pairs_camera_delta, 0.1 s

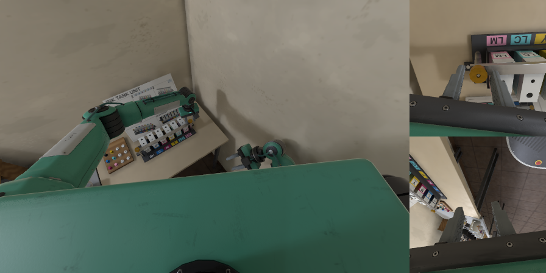R 131 130 663, -67 39 63, 48 87 -2, 44. L -92 -103 875, -1 49 87, -93 32 -19, 40. Base. Head -6 61. Camera 827, 0 -49 -87

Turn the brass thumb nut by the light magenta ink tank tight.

R: position x=+0 y=+0 z=+0 rotation rx=+0.0 ry=+0.1 rz=+0.0 | L: position x=+1 y=+0 z=+0 rotation rx=+0.4 ry=-12.7 rz=-22.7 | base forward=+0 left=+0 turn_left=+0.0 | head pan=+0.1 tilt=+0.0
